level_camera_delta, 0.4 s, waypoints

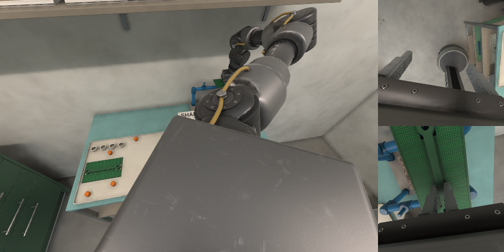R 229 542 723, -3 99 14, 98 0 18, 13. L -563 368 -224, 0 100 0, 34 0 94, 110. Base. Head -70 51. Camera 759, 0 78 63, 100 0 0

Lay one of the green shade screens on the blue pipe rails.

R500524500500500500487 L500500500 B500500500 E500500
